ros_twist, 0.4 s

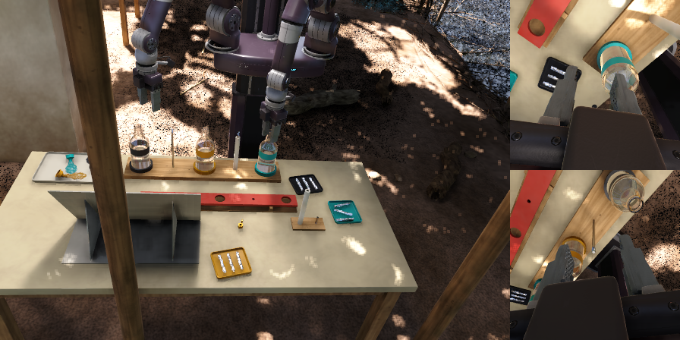R 324 -435 331, 0 1 -100, -69 -73 -1, 55. L 357 -9 244, 0 -1 -100, -87 -50 0, 40. Base. Camera 1590 -237 1071, -77 12 -62, 7 99 10

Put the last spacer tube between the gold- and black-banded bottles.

right_twist: {linear: {x: -0.001, y: -0.004, z: -0.001}, angular: {x: 0.00, y: 0.00, z: 0.00}}
right_gripper: {position: 0.055}
left_twist: {linear: {x: -0.001, y: -0.003, z: 0.000}, angular: {x: 0.01, y: 0.00, z: 0.00}}
left_gripper: {position: 0.040}
cmd_vel: {linear: {x: -0.001, y: -0.256}, angular: {z: 0.003}}
